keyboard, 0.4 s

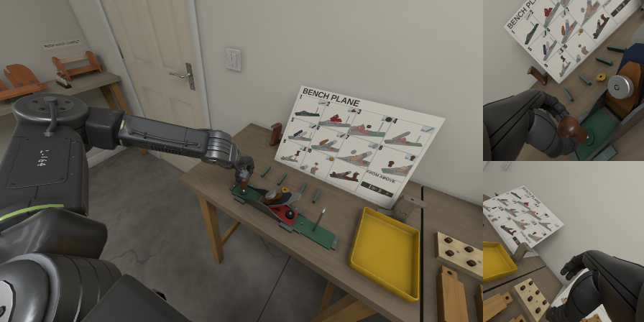R 529 337 65, 11 91 40, 25 -42 87, 52, tips 11 7 104, 18 72 105, 3 72 105, -8 31 50, -17 32 45. L 7 452 419, -1 100 0, -59 -1 -81, 30, tips 13 -18 104, 20 -61 105, 5 -61 105, -8 -35 47, -19 -36 43. Base. Camera 1378, 0 67 74, 100 0 0

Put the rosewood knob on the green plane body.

R> x1 L> f6 k2 l1 x14
